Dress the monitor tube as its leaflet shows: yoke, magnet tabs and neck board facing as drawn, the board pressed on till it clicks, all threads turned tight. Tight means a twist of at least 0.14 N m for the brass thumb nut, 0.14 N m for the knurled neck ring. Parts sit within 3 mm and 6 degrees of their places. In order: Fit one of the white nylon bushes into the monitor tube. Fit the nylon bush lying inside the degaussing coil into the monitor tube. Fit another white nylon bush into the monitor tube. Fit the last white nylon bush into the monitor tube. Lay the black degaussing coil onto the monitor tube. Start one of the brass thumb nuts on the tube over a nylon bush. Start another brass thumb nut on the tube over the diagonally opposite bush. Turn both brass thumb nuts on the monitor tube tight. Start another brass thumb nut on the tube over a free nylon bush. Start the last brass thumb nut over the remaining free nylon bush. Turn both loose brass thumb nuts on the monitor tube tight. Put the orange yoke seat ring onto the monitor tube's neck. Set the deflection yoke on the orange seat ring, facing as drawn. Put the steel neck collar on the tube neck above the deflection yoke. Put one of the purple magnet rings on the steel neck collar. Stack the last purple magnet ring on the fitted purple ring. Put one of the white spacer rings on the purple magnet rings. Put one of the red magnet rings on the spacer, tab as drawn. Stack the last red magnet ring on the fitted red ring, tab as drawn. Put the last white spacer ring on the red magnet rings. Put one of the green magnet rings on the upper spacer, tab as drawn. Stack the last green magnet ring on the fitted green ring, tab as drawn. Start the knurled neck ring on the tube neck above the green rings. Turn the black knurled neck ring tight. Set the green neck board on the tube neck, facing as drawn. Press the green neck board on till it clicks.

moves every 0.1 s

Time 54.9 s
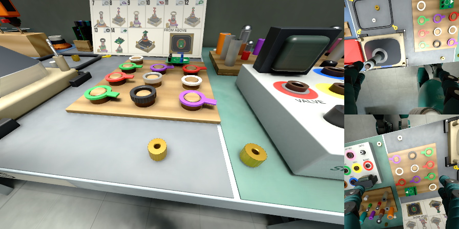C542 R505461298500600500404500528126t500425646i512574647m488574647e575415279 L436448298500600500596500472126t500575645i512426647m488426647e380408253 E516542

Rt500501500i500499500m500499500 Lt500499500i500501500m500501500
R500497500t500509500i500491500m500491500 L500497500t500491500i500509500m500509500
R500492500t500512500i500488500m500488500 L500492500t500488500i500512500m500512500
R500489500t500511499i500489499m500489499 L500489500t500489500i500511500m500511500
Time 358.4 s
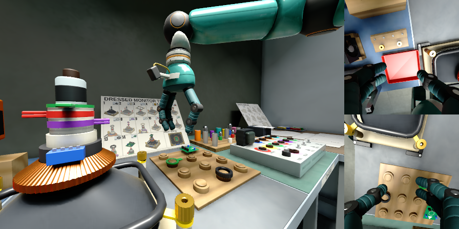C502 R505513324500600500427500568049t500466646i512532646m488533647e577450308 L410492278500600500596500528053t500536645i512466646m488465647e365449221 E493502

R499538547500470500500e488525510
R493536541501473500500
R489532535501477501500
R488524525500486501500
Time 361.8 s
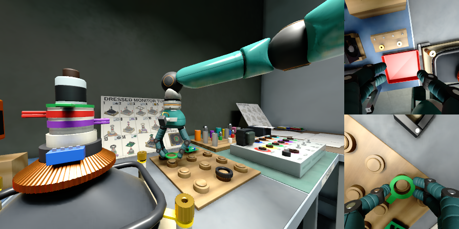C502 R500536344500600500407500536037t500473645i512527646m488526646e567465313 L410493278500600500596500528053t500536645i512466646m488465647e365449221 E493502

R484457469500527500500e497474497
R482453465500530500500i500494499m500494499e495471496
R482452464500531500500t500509498i500493499m500493499e491468494
R482453463499532500500
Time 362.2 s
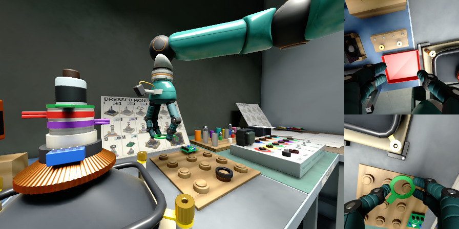C502 R492516330500600501430499572037t500473645i512527646m488526647e565452311 L410493278500600500596500528053t500536645i512466646m488465647e365449221 E493502

R481455462499532500500
R480454461499532500500
R480456460499532500500
R479458458500532500500e479466485
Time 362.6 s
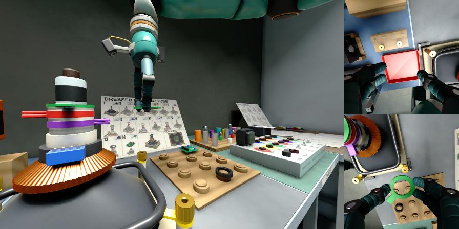C502 R484496313500600500472500596037t500473645i512527647m488526647e558439307 L410493278500600499596500528053t500536645i512466646m488465647e365449221 E493502

R478462456500532499500e477464481
R476467455499531500500
R477480456499528500500
R479494460500524500500
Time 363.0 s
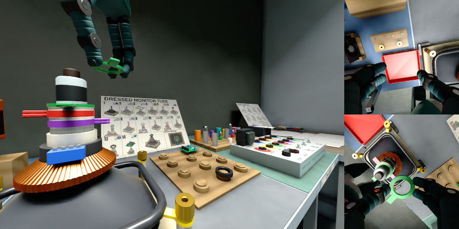C502 R474482293500600500517500599037t500473645i512527647m488526647e548425299 L410492278500600500596500528053t500536645i512466646m488465647e365449221 E493502

R486507472500514500500
R492512485499505501500
R497509495
R499504499
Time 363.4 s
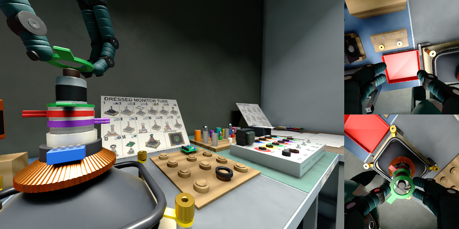C502 R469485285500600500529500596037t500473645i512527647m488526647e543424297 L410492278500600500596500528053t500536645i512466646m488465647e365449221 E493502

hold
hold
R501504500
R501508500
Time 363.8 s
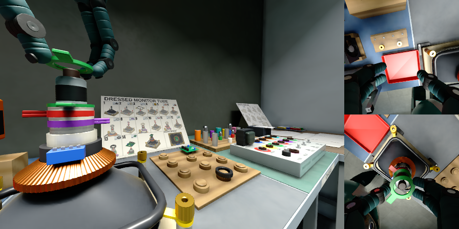C502 R469486285500600500529500596037t500473645i512527647m488526647e543425297 L410492278500600500596500528053t500536645i512466646m488465647e365449221 E493502

R500510500500499500500
R500512500
R500515500
R500517500e498504502
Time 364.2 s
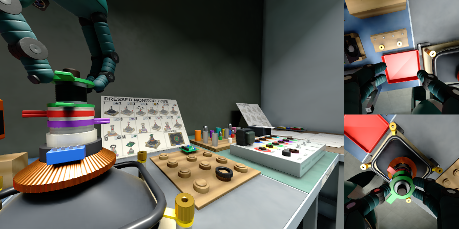C502 R470491285500600500528500596037t500473645i512527647m488526647e543427299 L410492278500600500596500528053t500536645i512466646m488465647e365449221 E493502

R499515500
R500511500t500507499i500495499m500495499
R500506500t500502500i500498500m500498500
Rt500499500i500501500m500501500
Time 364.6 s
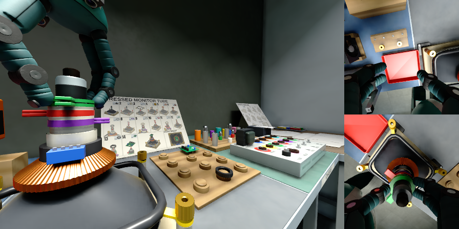C502 R469496285500600500528500596038t500472646i512527647m488526647e542428299 L410492278500600500596500528053t500536645i512466646m488465647e365449221 E493502

Rt500498500i500502500m500502500
Rt500497500i500503500m500504500
Rt500496500i500504500m500504500
Rm500505500
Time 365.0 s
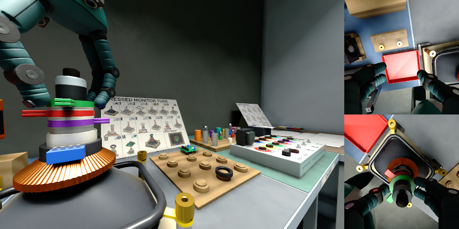C502 R469496285500600500528500596044t500469646i512530647m488530647e542428300 L410492278500600500596500528053t500536645i512466646m488465647e365449221 E493502

hold
hold
Ri500501500
hold
Rt500499500
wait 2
R500491500
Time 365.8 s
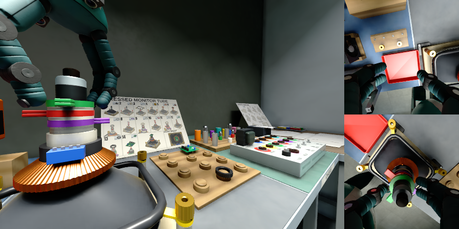C502 R469496285500600500528500596050t500466646i512533647m488533647e542428299 L410492278500600500596500528053t500536645i512466646m488465647e365449221 E493502

R504483501500498500500m500499500
R520484503500486500500
R539492507501473500500
R550503515500463500500e550513512
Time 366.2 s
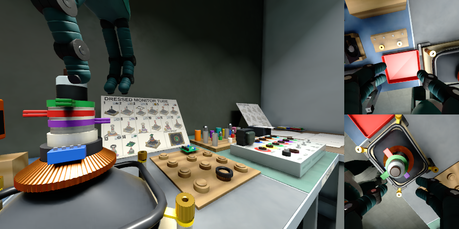C502 R481491287499600500501500600049t500466646i512533647m488532647e551428301 L410492278500600500596500528053t500536645i512466646m488465647e365449221 E493502

R554512522500458499500e556521512
R554518526500456499500e555527509
R552522528500456499500e554530505
R549525530500456499500e552529500
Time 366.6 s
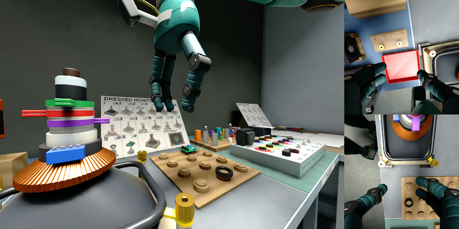C502 R504499298500600500440500580049t500466646i512533647m488532647e576439305 L410492278500600500596500528053t500536645i512466646m488465647e365449221 E493502

R547527531500456499500
R544530532500455499500
R542532533500455500500
R539534534500456500500e533523489
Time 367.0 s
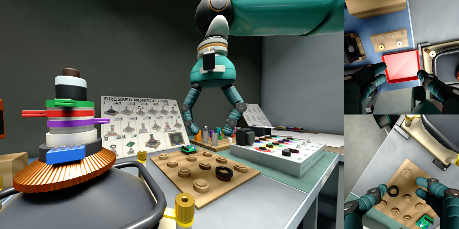C502 R523513312499600499403500525049t500466646i512533647m488532647e595452302 L410492278500600500596500528053t500536645i512466646m488465647e365449221 E493502

R535536534501456499500e527521490
R529537532501459499500e517520494
R522535529500465500500e511517496
R514527522501479500500
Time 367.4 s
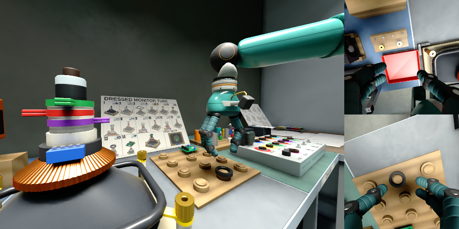C502 R535528326500600499404499471049t500466646i512533647m488532647e604460299 L410492278500600499596500528053t500536645i512466646m488465647e365449221 E493502

R507519514
R502509507
R501503501500500500500
R500500500
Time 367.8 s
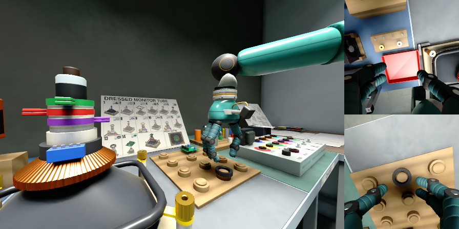C502 R536531328500600500405500468049t500466646i512533647m488532647e604463299 L410492278500600500596500528053t500536645i512466646m488465647e365449221 E493502

hold
R500501499
R500506498
R501512497
R501517498
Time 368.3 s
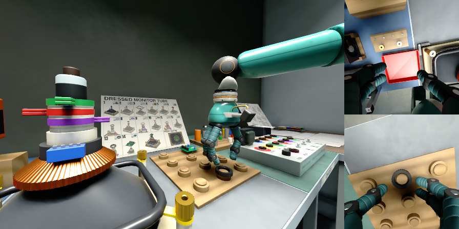C502 R537534327500600500405500468049t500466646i512533647m488532647e604464299 L410492278500600500596500528053t500536645i512466646m488465647e365449222 E493502

R500519498
R500516499
R500510500
R500505500
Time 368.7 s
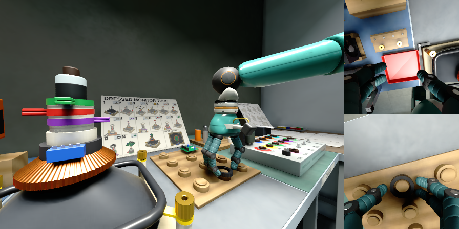C502 R537540327500600500405500468049t500466646i512533647m488532647e604467299 L410492278500600500596500528053t500536645i512466646m488465647e365449221 E493502

hold
hold
Rt500505500i500496500m500495500
Rt500506500i500495500m500494500
Rt500506500i500495500m500494500
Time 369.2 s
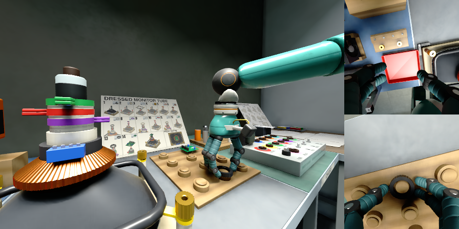C502 R537541327500600500405500468043t500470646i512530647m488529647e604467299 L410492278500600500596500528053t500536645i512466646m488465647e365449222 E493502

Rt500505500i500495500m500495500
Rt500503499i500498499m500497499
Rt500508498i500495499m500493498
Rt500513496i500491498m500489497
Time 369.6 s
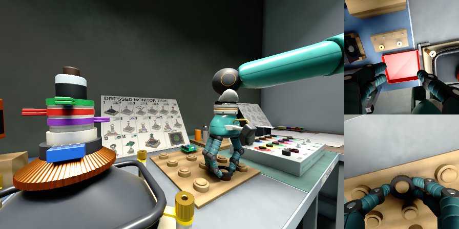C502 R537541327500600500405500468037t500472646i512527646m488527647e604467299 L410492278500600500596500528053t500536645i512466646m488465647e365449222 E493502

Rt500514496i500491498m500489497
Rt500512496
hold
Rt500512497
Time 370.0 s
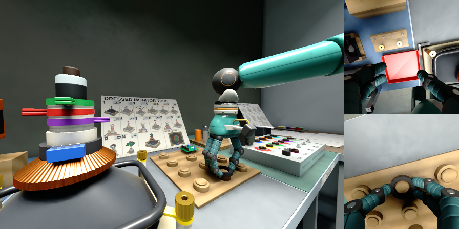C502 R537541327500600500405500468035t500474645i512526646m488526647e604467299 L410492278500600500596500528053t500536645i512466646m488465647e365449222 E493502

hold
hold
R500491500500499500500
R498481499500496500500
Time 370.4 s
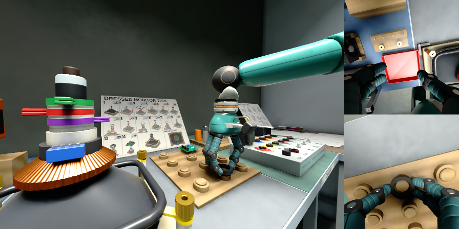C502 R537538327500600500406500467035t500474645i512526646m488526647e604467299 L410492278500600500596500528053t500536645i512466646m488465647e365449221 E493502

R491472495500486500500
R485467490500474500500
R478463486500466500500e487483506
R474462483500462499500e482483509
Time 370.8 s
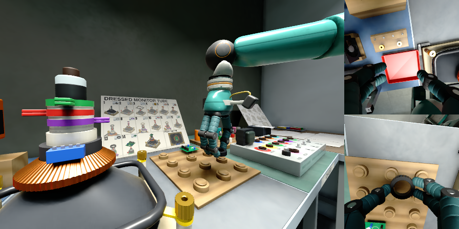C502 R529524322500600500427500432035t500474645i512526646m488526647e601461300 L410492278500600500596500528053t500536645i512466646m488465647e365449221 E493502

R471463482500461499500e479484509
R470465481499461500500e476486510
R469465481499461500500e473486510
R469465481500461500500e472485509
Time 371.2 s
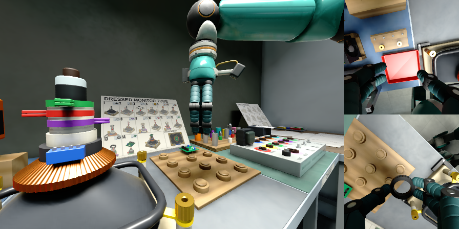C502 R516508314500600500477500403035t500474645i512526646m488526647e591455304 L410492278500600499596500528053t500536645i512466646m488465647e365449221 E493502

R468467480500461500500
R467468479500461500500
R466470478500461500500
R465472478500461500500
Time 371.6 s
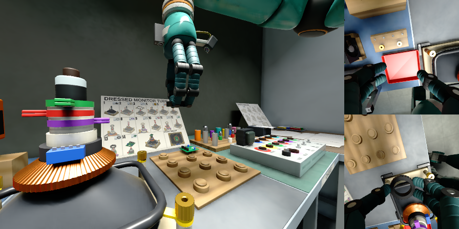C502 R501494305500600500536500407035t500474645i512526646m488526647e576449308 L410492278500600500596500528053t500536645i512466646m488465647e365449221 E493502

R464474478500461500500e459487503
R463476477500461500500e459485500
R461480475500461500500e459479495
R460484475500461500500e458484494
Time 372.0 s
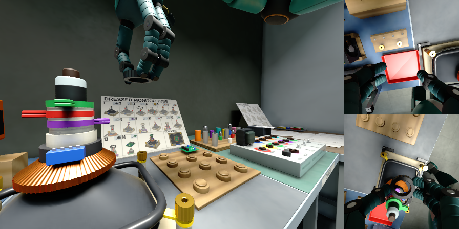C502 R484485295500600500582500442035t500474645i512526646m488526647e558442308 L410492278500600500596500528053t500536645i512466646m488465647e365449221 E493502

R462490476500464500500e458494495
R466497479499470500500e461500495
R473502483500482500500e470501495
R481504488e480501496
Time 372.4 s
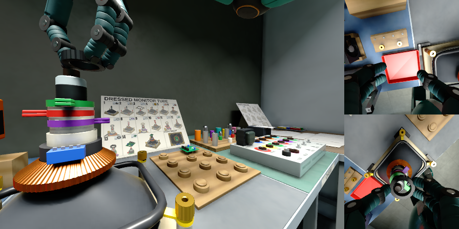C502 R471483286501600500597499476035t500474645i512526646m488526647e542441306 L410492278500600499596500528053t500536645i512466646m488465647e365449221 E493502

R490503494e491500498
hold
hold
hold
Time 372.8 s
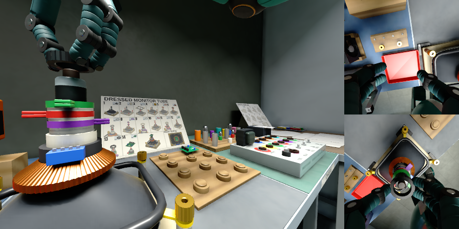C502 R469484285500600500597500475035t500474645i512526646m488526647e539441305 L410493278500600500596500528053t500536645i512466646m488465647e365449221 E493502

R500504500
R499509499
R499513499
R500515500
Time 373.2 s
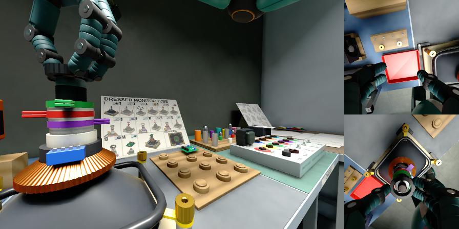C502 R469488285500600500597500475035t500474645i512526646m488526647e539443306 L410493278500600500596500528053t500536645i512466646m488465647e365449221 E493502

R500515500
R500514500
R500509500
hold
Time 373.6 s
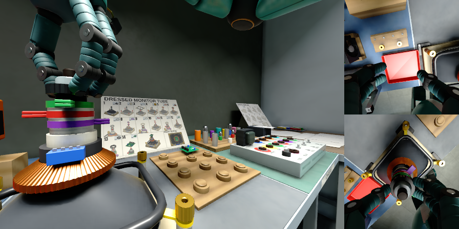C502 R469493285500600500597500475035t500474645i512526646m488526647e539446307 L410492278500600500596500528053t500536645i512466646m488465647e365449221 E493502

Rt500513496m500489497
Rt500514496i500490498m500488497
R500501500500504500500t500517495i500488497m500486496
R500501501500523500500t500516495e502493498
R500501501500544500500i500489497
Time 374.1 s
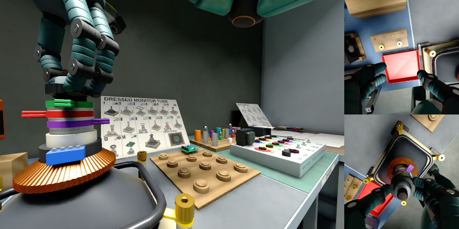C502 R469493285500600500589500454035t500474645i512525646m488526646e539445307 L410492278500600500596500528053t500536645i512466646m488465647e365449221 E493502

R500501501500555501500e505486496
R500500501500557501500
R500501500500557500500e504486495
R500501500500557500500
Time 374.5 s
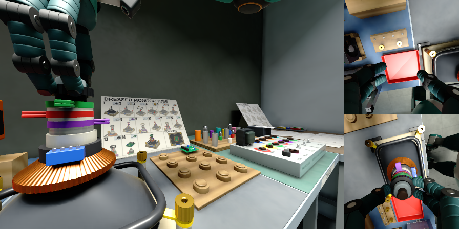C502 R469493285500600500524500403035t500474645i512525646m488526646e541439305 L410493278500600499596500528053t500536645i512466646m488465647e365449221 E493502

R500500500500556500500t500514496i500490498m500488497e503484493
R500501500500556500500t500515495i500489497m500487497
R500501500500557500500t500513496i500491498m500489497e503484492
R500501500500557501500t500512497i500492498m500490498
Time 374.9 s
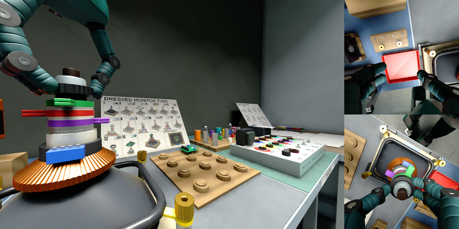C502 R469493285500600500443500418035t500474645i512525646m488526646e542432302 L410492278500600500596500528053t500536645i512466646m488465647e365449221 E493502

R500501500500556500500t500513496i500491498m500489497e502483491
R500501500500556500500t500515495i500490497m500488497
R500501499500556500500t500516495i500489497m500487497e501483489
R500501499500556500500
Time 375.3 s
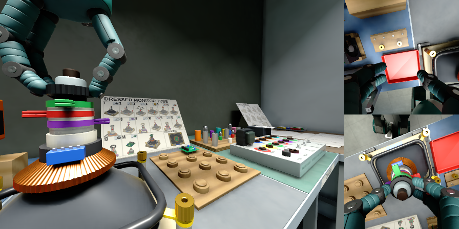C502 R470493285500600500401500488035t500474645i512525646m488526646e542425297 L410492278500600499596500528053t500536645i512466646m488465647e365449221 E493502

R500501499500557500500
R500501499500557500500e500492494
R500501499500556500500e500498499
R500501499500556500500e499500500
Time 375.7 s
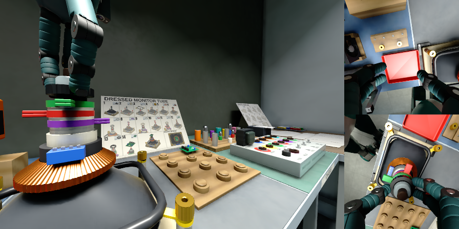C502 R470493285500600500426500567035t500474645i512525646m488526647e542421295 L410492278500600500596500528053t500536645i512466646m488465647e365449221 E493502

R500501499500556500500e499500500
R499501499500556500500e499502501
R499501500500557500500e499503502
R500501500500557500500e500501501
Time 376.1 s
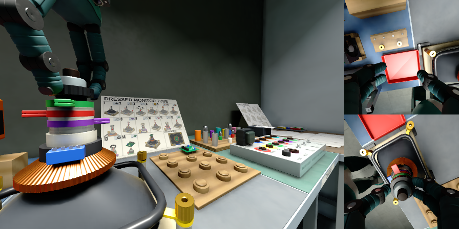C502 R469493285500600500501500600035t500474645i512525646m488526647e542422295 L410492278500600500596500528053t500536645i512466646m488465647e365449221 E493502

R499501500500556500500e500502501
R499501500500553500500t500512496i500492498m500490497
R500501500500537500500t500504499i500497499m500496499e500497498
R500501499500519500500t500499500i500501500m500501500
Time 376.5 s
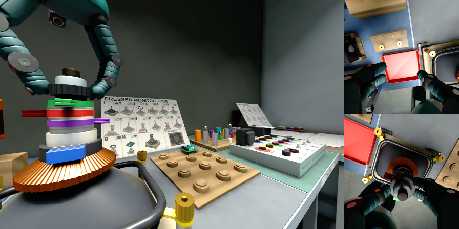C502 R469493285500600500561500579036t500473645i512526646m488527647e542421294 L410492278500600500596500528053t500536645i512466646m488465647e365449221 E493502

R500501500500507500500t500498500i500502500m500502500
Rt500497500i500503500m500503500e501503502
Rt500496500i500504500m500504500
Rt500496500i500504500
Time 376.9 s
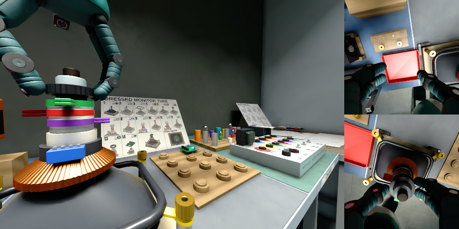C502 R469493285500600500564500577044t500470645i512530646m488530647e542422295 L410492278500600500596500528053t500536645i512466646m488465647e365449221 E493502

Ri500502500
hold
R500498500500487500500
R500497500500465500500
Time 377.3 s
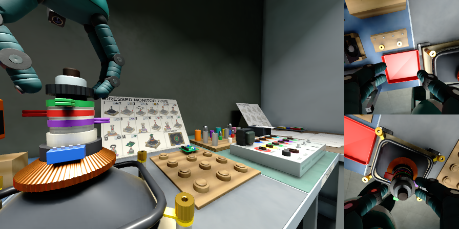C502 R469493285500600500551500586047t500468645i512531646m488532647e542422295 L410492278500600500596500528053t500536645i512466646m488465647e365449221 E493502

R500497501500450500500e501514510
R500497501500445500500
R500498500500444500500
R500499500500443500500e498515509
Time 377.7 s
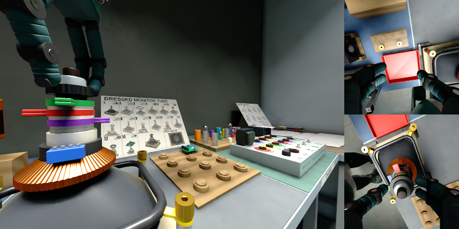C502 R469492285500600500472500596047t500468645i512531646m488532647e542429300 L410492278500600500596500528053t500536645i512466646m488465647e365449221 E493502

R501500500500444500500
R501500500500444500500
R500501501500444499500e498515507
R500500501500444499500
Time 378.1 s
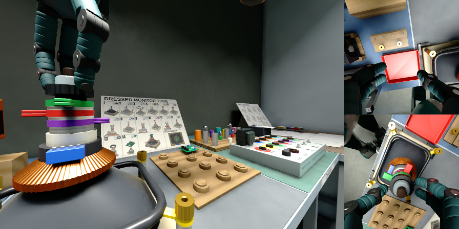C502 R469492285500600500410500543047t500468645i512531646m488532647e541436303 L410492278500600499596500528053t500536645i512466646m488465647e365449221 E493502

R500500500500444500500
R500500500500444500500e499514506
R500500501500444500500
R500500501500444500500
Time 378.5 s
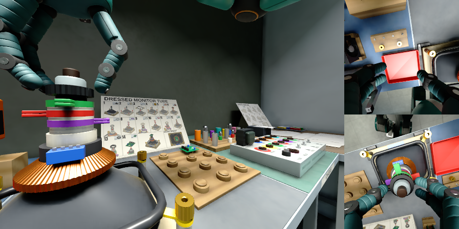C502 R469492285500600500408500461047t500468645i512531646m488532647e540442306 L410492278500600500596500528053t500536645i512466646m488465647e365449221 E493502

R500501500500444500500e497513504
R500500500500444500500
R500500500500443499500
R499500500501443500500e500500500
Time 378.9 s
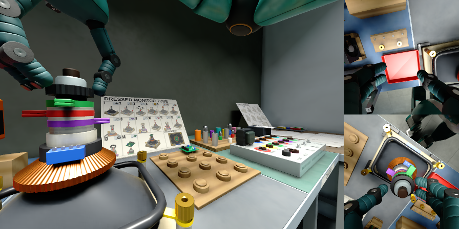C502 R469492285500600500469500405047t500468645i512531646m488532647e539449308 L410492278500600500596500528053t500536645i512466646m488465647e365449221 E493502

R499500500500444500500e501496499
R500499500500444500500e500497499
R500501500500444500500e500497499
R500500500501444500500
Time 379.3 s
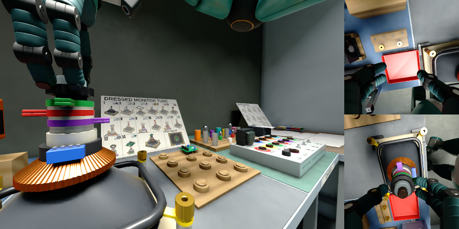C502 R469492285500600500550500413047t500468645i512531646m488532647e539447307 L410492278500600500596500528053t500536645i512466646m488465647e365449221 E493502

R500500500500444500500e500500500
R500502500500444500500e501499500
R500502500500454500500t500505500i500496500m500495500
R499501499500473500500
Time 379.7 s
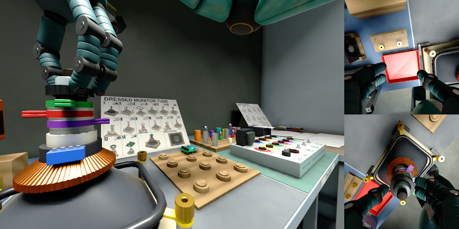C502 R469493285500600500595500468043t500470645i512530646m488530647e539448308 L410492278500600500596500528053t500536645i512466646m488465647e365449221 E493502

R500500500500488500500t500505500i500496500m500495500
R500500500t500504500i500496500m500495500
Rt500501500i500500501m500499500
Rt500506498i500497499m500495498
Rt500512496i500492498m500491497
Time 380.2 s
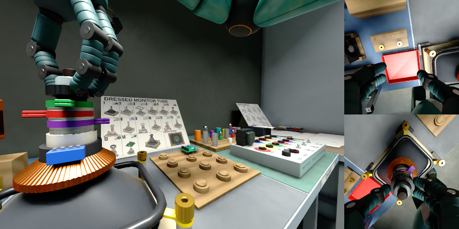C502 R469492285500600500597500474037t500473645i512527646m488527646e538449308 L410492278500600500596500528053t500536645i512466646m488465647e365449221 E493502

R500500500500513500500t500515495i500489497m500488497
R500500500500535500500e503491498
R500500500500550500500t500514496i500489497m500488497
R500500500500555500500t500510498i500493499m500491498e503486496
